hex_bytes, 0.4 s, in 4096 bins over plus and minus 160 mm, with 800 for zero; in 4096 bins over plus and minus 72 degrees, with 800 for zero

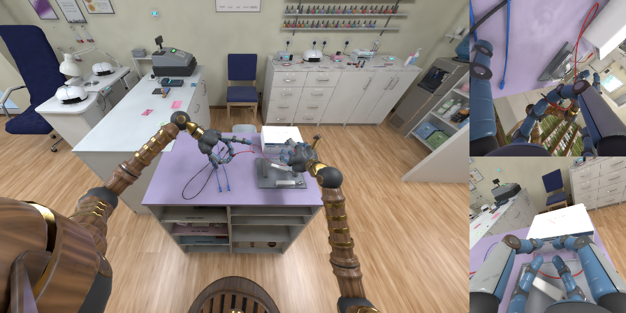R 274 574 604, -21 36 91, 47 85 -23, 35, tips 0 -27 179, 27 0 178, 0 28 178, -27 0 179. L -13 576 547, 77 62 -16, 22 -2 97, 3, tips 0 11 163, 133 0 167, 0 -12 163, -133 1 167. Base. Camera 701, 0 72 69, 100 0 0

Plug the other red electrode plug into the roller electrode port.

5CD6988EA8D9665A17D1B8008008008008008008008008008008008007E39247FA6946C0AFBFFF800800800800800800800800800800800800800800800
